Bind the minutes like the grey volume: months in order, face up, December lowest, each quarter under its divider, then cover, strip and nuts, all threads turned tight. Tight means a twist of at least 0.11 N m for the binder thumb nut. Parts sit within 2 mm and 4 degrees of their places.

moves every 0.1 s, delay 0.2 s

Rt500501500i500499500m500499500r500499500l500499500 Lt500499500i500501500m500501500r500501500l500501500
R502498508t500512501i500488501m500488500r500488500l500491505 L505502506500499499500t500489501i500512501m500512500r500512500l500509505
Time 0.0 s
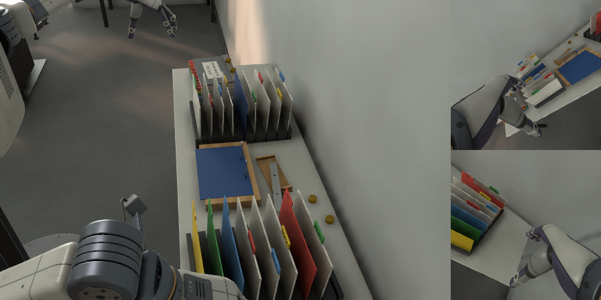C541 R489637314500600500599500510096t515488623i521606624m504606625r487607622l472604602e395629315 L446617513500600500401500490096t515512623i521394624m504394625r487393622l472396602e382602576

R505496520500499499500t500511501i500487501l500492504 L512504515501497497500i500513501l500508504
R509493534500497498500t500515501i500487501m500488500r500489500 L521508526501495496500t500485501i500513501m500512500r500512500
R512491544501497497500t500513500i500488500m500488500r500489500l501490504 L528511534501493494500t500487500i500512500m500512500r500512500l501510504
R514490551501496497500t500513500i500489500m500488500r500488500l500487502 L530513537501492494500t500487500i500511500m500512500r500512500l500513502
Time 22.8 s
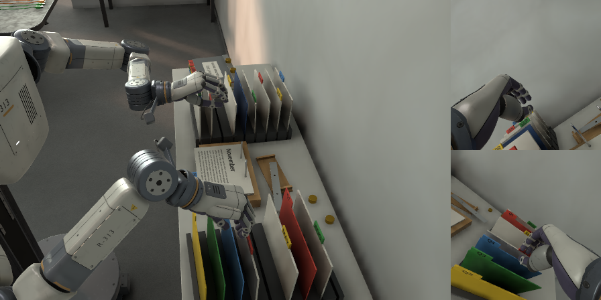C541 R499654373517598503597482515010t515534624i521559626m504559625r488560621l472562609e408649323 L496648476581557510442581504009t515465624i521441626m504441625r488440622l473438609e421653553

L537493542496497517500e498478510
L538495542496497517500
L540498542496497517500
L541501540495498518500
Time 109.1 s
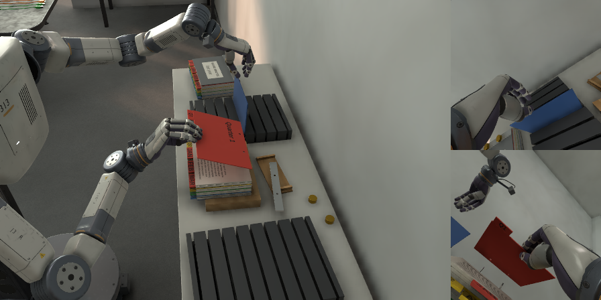C541 R478660452598514510512403520000t516542623i521553626m505552625r487550621l472548608e409686361 L511654521517599502402517486010t515466625i521441626m504441625r487440621l472438609e418651556

hold
R499509499501500497500t502534481r501494497
R498518498502500494500
R497523498502500492500
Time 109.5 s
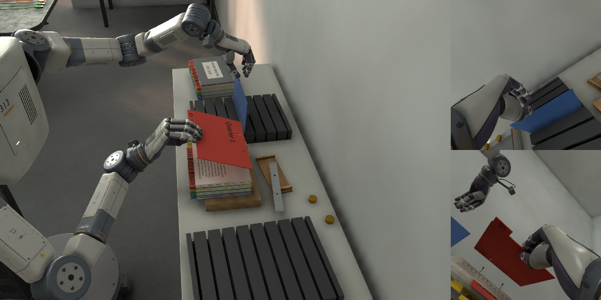C541 R478660452598514510512403521000t516542623i521553626m505552625r487550621l472548608e409686361 L511654521517599502402517486010t515466625i521441626m504441625r487440621l472438609e418651556

R497519499502500492500
R498514500
R499509500501500498500 L500502500
R500506500 L499510500
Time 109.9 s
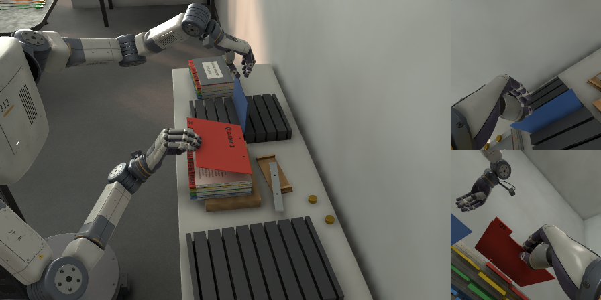C541 R477667451599505510503402518000t516542623i521553626m505552625r487549621l472548608e406688361 L511654521517599502402517486010t515466625i521441626m504441625r487440621l472438609e418651556

R500506500 L498519500
R500505501 L498524500
R500504501 L499524501
R500502500 L500520500
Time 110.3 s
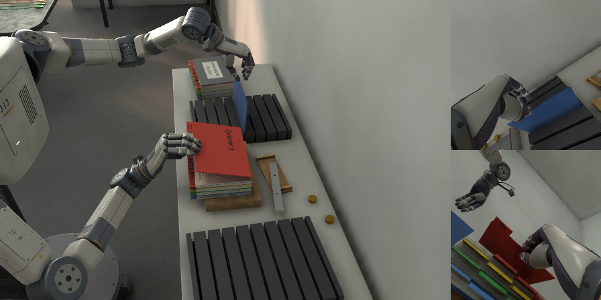C541 R477670451599503510501402517000t516542623i521553626m505552625r487549621l472548608e405689362 L511658521517599502402517486010t515466625i521441626m504441625r487440621l472438609e417653557

R500502498 L500516500t500494500i500506500m500505500r500504500l500505500
R500502499 L499509499
R500502500 L498504500i500506500m500505500r500504500l500505500
L498500500t500495500i500505500m500505500r500504500l500505500
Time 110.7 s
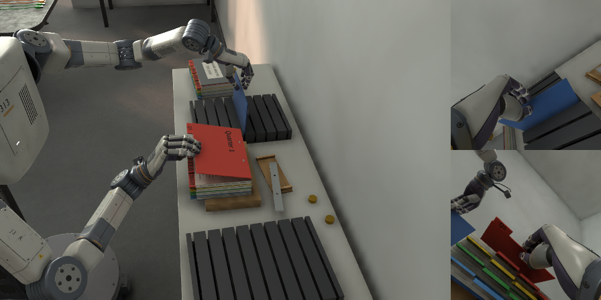C541 R477671451599503510501402517000t516542623i521553626m505552625r487549621l472548608e405689362 L511666521517599502402517486008t515465625i521441626m504441625r487441621l472439609e414656557

Lt501491497i499505498m500502499r500508500l500507500
Ri498475487m500494497r502493497 Lt503476490i498513494m501505497r500507500
Lt505463480i498519490m501508495r501505498
Lt506461477i499520490m501509495r502507497
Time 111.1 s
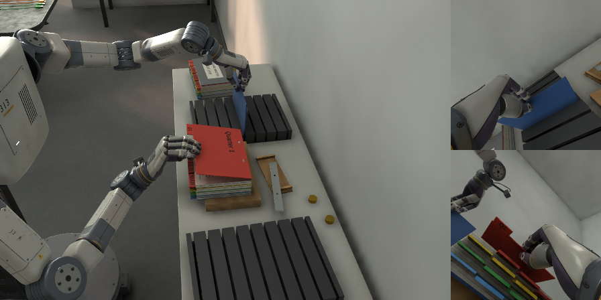C541 R477672451599503510501402517000t516542623i521553626m505552625r487549621l472548608e405689362 L510667521517598502402517486000t515461625i521447626m504446625r487447622l472447609e413657558

Rt500518492i499487494m500497498r500497498 L500500500t506461477i499521489m500510495r502508496l501502499
R500499500500500501500t500499500i501500500m501500500r499501500 Lt505462478r501507497
Rt500498500i501502500m500502500r499503500l500502500e503497499 Li499522489
R500500500500500500500t500496500i501504500m500504500r500505500l499504500
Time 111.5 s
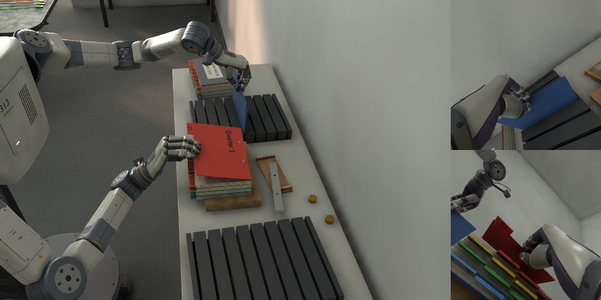C541 R477672451599503510501402517000t516541623i520554626m505551625r488548621l472548608e405689362 L510667521517599503402517487000t515459624i520447625m504447625r487447622l472449609e413657558

R500501500t499494500i500507499m500508500r501508500l499512501
Rt499493500m500507500r500509500l499512501
R496502500i500503500m499505501r500508501l500508500
R489504499t499498500l501505500
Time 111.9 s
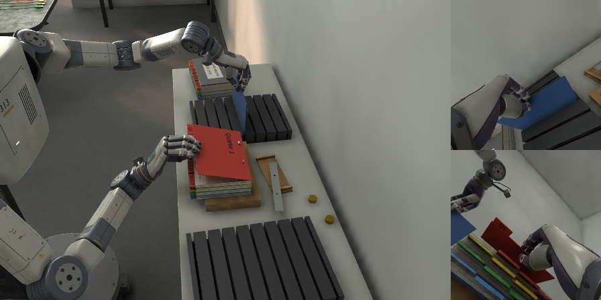C541 R477672451599503510502402517005t516537624i521558625m505556625r487553621l472553609e406688362 L510667521517599502402517487000t515459624i521447625m503447625r487447622l472449609e413657558

R478504497l501503500 L500495500
R467502495 L500485500r501508496e504492501
R466491494500501503500 L500472498500500499500e508487500
R475473493501502510500t500501501 L498459495501500498500
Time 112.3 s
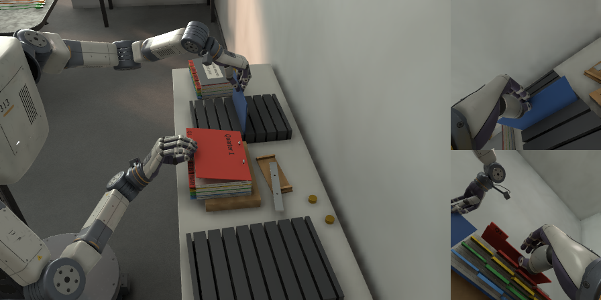C541 R473673451599503510502402517015t515531624i521561625m504561625r487561622l472562609e404690361 L510667521517599502402517487000t515459624i521447625m503447625r487447622l472449609e413657558

R494461490501503516500t501502500i500498500m500499500r500499500l500499500 L495452487502502495500
R512460486501503519500t501511497i500493498m500496498e508494499 L492450478503505490500
R524463479501503520500t501504499i500497499m500498499e516488497 L490452470505507487500m502508496r501503499
R528468471501504520500t501510497i500495498m500497499e519483492 L489453467505508486500
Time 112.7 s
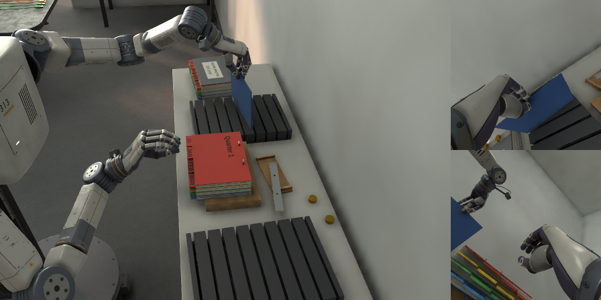C541 R463665448598515508514402516013t515533624i521561626m504561626r487561622l473563609e399692358 L509652519520598503403520488000t516459624i521446626m503448624r487450621l473451608e417651557

R529473462501504520500t500498501i500501501m500501501e518480485 L487457464505508485500
R530476456501504520500t500504499i500498500m500499500e517475478 L485464461505508483500
R528480452501503520500t499493503i500504502m500502501e514473474 L484478459505506482500
R527483450501503520500i500503501e511470470 L482492458505504481500
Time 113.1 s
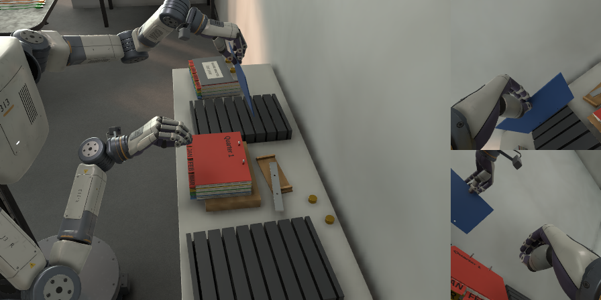C541 R473653437591542503541410513000t516541622i521555624m504558624r487560622l473562609e406686355 L505633507539592506408539500000t516458624i521446626m505448625r487450621l473451608e421647555

R523486447501504520500t499494502e508469469 L481505458504502481500
R519488445501504520500e503469467 L480511458503501480500t503463478r501504498
R511491445501504520500e497471466 L480516459503501480500
R502494444501504521500e492472466 L480519459503501479500
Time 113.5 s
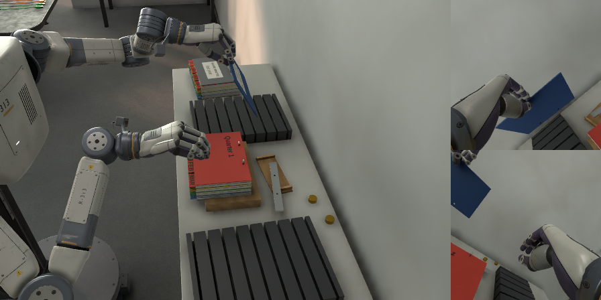C541 R483646416576565501565424508009t515535625i521559626m504559625r487560622l473562609e410674343 L499627490562578508422562509000t516458624i521446626m505448625r487450621l473451608e422652552

R492497445501504521500e487474466 L480522461503501479500
R483500447501504520500 L481525462503501479500
R475503449501503519500 L481530464503501480500
R470506452501503519500 L481536465503501480500e483535482
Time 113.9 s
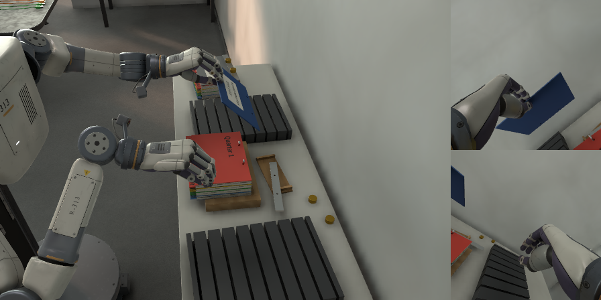C541 R483644394555584499584445503010t515534625i521559626m504559625r487560622l473562609e407663330 L491634474582557510442581512000t516458624i521446626m505448625r488450621l473451608e420664546

R469509455501503519500 L481540468503500480500e482531485
R469510456501504518500 L482544471503500480500e481529485
R475514464501503514500 L484540476502501483500e483523487
R484516478500502509500 L488531481502501487500e488516489
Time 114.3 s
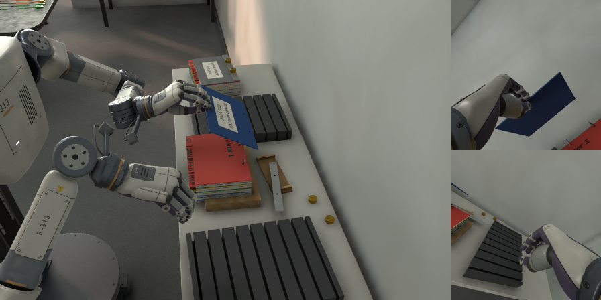C541 R471647374532595499595468498010t515534625i521559626m504559625r487560622l473562609e395655317 L483647460594532510467593515000t516458624i521446626m505448625r488450621l473451608e414678538

R493515490 L492519489501500492500e494509493
R498508497500500502500 Lt502464479i498524488
L500502500500500499500
hold
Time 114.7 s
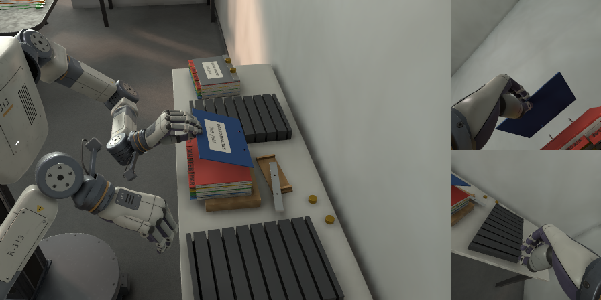C541 R463653364518598499598482495010t515534625i521559626m504559625r487560622l473562609e384651310 L478659452599514510485597517000t516458624i521446626m505448625r488450621l473451608e409685534

hold
hold
L499509500500501497500
L497518501500502493500
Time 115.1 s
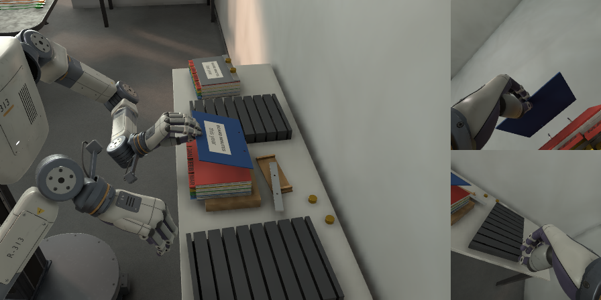C541 R463653364517599499598483495010t515534625i521559626m504559625r487560622l473562609e384651310 L478660452599513510485597517000t516458624i521446626m505448625r488450621l473451608e409685534

L496522501500503492500
L497520501500503492500
L498514501
L499509501
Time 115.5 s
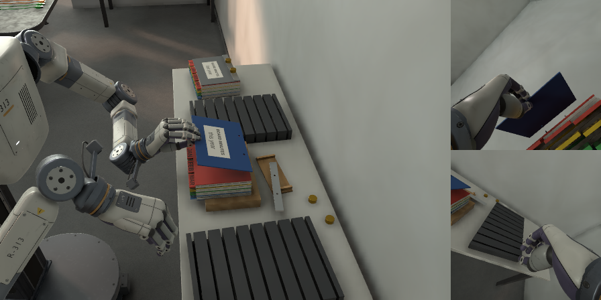C541 R463653364517599499598483495010t515534625i521559626m504559625r487560622l473562609e384652310 L477665452600506507493598517000t516458624i521446626m505448625r488450621l473451608e407686535

L500506500
L500506500
L500505500
L500503501
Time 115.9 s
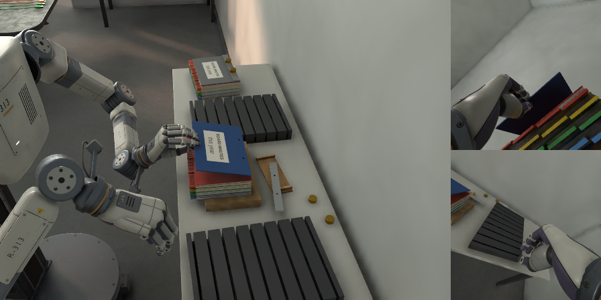C541 R463653364517599499598483495010t515534625i521559626m504559625r487560622l473562609e384652310 L476670453600502506497598517000t516458624i521446626m505448625r488450621l473451608e405687535

L500502500
L500501499
L500501499
L500501500t501464479m500508496
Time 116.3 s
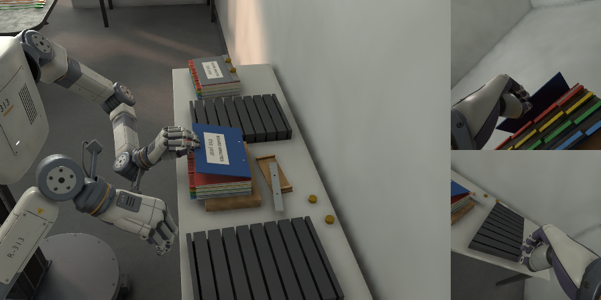C541 R463653364517599499598483495010t515534625i521559626m504559625r487560622l473562609e384652310 L477671453600502506497598517000t516458624i521446626m505448625r488450621l473451608e405687535

hold
L500501500
hold
L500500500
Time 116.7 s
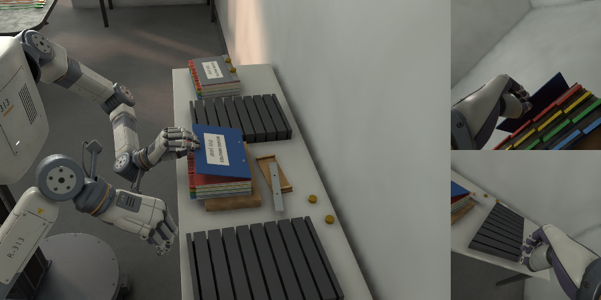C541 R463653364517599499598483495010t515534625i521559626m504559625r487560622l473562609e384652310 L477672452600502506497598517000t516458624i521446626m505448625r488450621l473451608e405687535

hold
Lt499481492i499513495m500504498r500502499
L500499500500500501500t499500500i500501500m500501500r500501500
Lt500502500i500498500m500498500r500498500l500498500
L500500500500500499500t500504500i500496500m500496500r500495500l499495500
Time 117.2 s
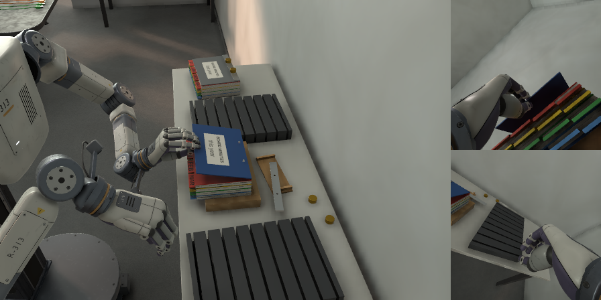C541 R463653364517599499598483495010t515534625i521559626m504559625r487560622l473562609e384652310 L477672452600502506497598517000t516458624i521446626m504448625r488450621l473451608e405687534

L499501500t500507499i500492499m500491500r500491500l499489501
Lt499507499r500491500
L496502500t499507499i500497499m500496500l499492501
L489504499l500495500
